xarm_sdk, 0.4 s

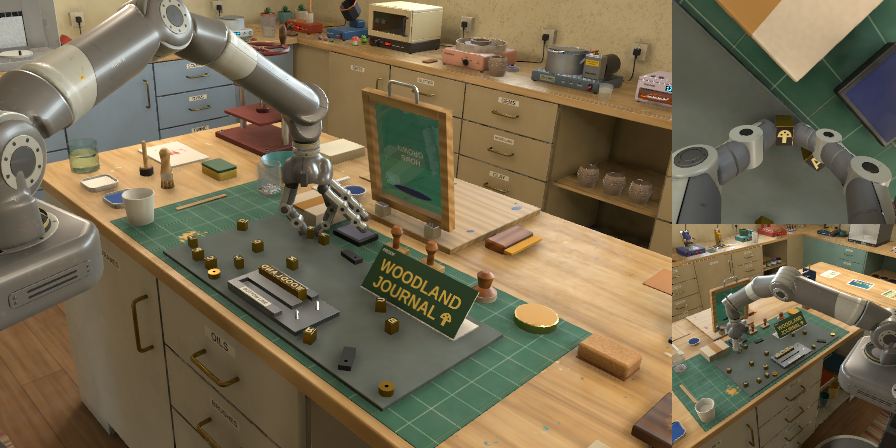R 766 28 39, 2 -4 -100, 51 -86 5, 12, tips 0 -18 176, 30 124 158, 0 16 178, -30 124 158. Base. Camera -332 -832 693, 74 53 -42, 59 -81 2
arm.set_servo_cartesian([766.4, 28.0, 38.5, 177.2, 0.2, 30.5])
arm.set_gripper_position(64)
arm.move_thumb(0.0, -18.4, 175.9)
arm.move_index(30.3, 123.6, 157.6)
arm.move_middle(0.0, 16.5, 178.0)
arm.move_ring(-30.3, 123.7, 158.0)
base.move(0.0, 0.0, 0.0)

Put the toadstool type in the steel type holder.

arm.set_servo_cartesian([767.1, 27.3, 46.1, 177.2, 0.2, 30.5])
arm.set_gripper_position(0)
arm.move_thumb(0.0, -3.9, 169.6)
arm.move_index(30.3, 110.3, 168.1)
arm.move_middle(0.0, -4.5, 168.0)
arm.move_ring(-30.3, 110.2, 168.3)
